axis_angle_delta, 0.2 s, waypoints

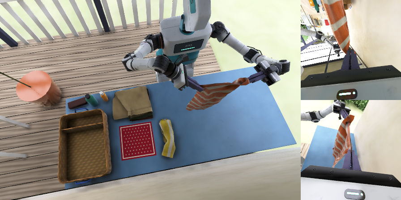R 543 -96 533, 34 72 -60, 94 -23 25, 3. L 557 148 529, 20 -97 13, 98 20 0, 3. Base. Camera 850 -400 1296, -37 6 -93, 22 98 -3

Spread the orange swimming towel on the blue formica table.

right position: 1.9 -0.3 0.0; rotation: -0.69 -0.71 0.14 7.2; gripper: 0.0
left position: 2.0 0.1 0.2; rotation: 0.12 -0.07 0.99 3.5; gripper: 0.0
base: 0.0 0.0 0.0
